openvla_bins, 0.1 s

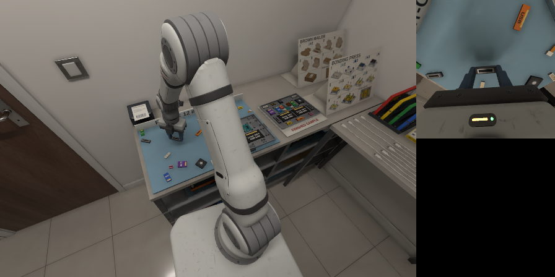R -156 -5 813, -1 62 78, 97 21 -16, 47. Base. Head -17 52. Camera 697, 0 -62 -78

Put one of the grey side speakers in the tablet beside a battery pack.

148 130 126 128 141 143 95 128 128 128 128 128
